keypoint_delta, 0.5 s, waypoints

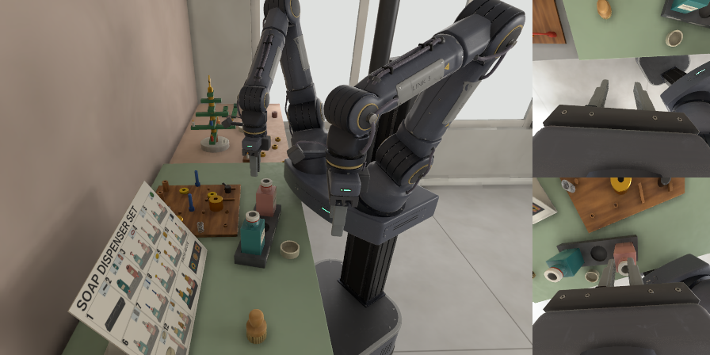R -33 485 878, 0 100 0, 23 0 97, 21. L 136 391 503, 0 100 0, 11 0 99, 46. Base. Camera 672, 0 50 86, 100 0 0

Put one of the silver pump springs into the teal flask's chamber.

R317535502497500488501500512 L500500500499500500499500500
